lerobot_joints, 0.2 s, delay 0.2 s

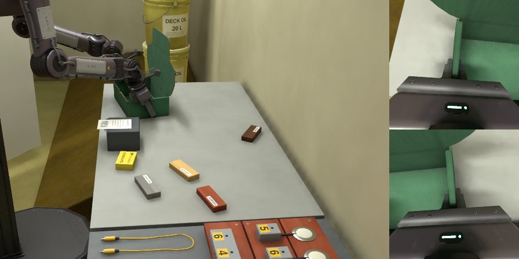R joints 0 13 -28 83 5 -57 34, 485 -151 21, 40 -5 -91, -13 -99 0, 9. L joints 7 9 -32 75 -2 -54 28, 516 92 23, 42 -5 -91, -12 -99 0, 10. Torso joints 903. Base. Camera -217 -1753 776, 44 79 -43, 88 -48 3
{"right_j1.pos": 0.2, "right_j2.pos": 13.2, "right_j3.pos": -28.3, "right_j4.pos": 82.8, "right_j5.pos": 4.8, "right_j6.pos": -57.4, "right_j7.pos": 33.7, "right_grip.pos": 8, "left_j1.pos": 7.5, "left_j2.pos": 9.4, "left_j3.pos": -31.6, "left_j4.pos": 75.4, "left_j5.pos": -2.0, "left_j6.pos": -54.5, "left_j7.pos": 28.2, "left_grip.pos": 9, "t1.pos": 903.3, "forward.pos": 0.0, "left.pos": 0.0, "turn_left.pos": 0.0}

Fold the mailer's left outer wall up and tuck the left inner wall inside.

{"right_j1.pos": 0.2, "right_j2.pos": 13.6, "right_j3.pos": -29.6, "right_j4.pos": 81.2, "right_j5.pos": 6.2, "right_j6.pos": -54.9, "right_j7.pos": 33.8, "right_grip.pos": 5, "left_j1.pos": 7.6, "left_j2.pos": 9.2, "left_j3.pos": -32.2, "left_j4.pos": 72.8, "left_j5.pos": -1.6, "left_j6.pos": -51.8, "left_j7.pos": 28.2, "left_grip.pos": 8, "t1.pos": 901.2, "forward.pos": -0.1, "left.pos": -0.1, "turn_left.pos": 0.0}
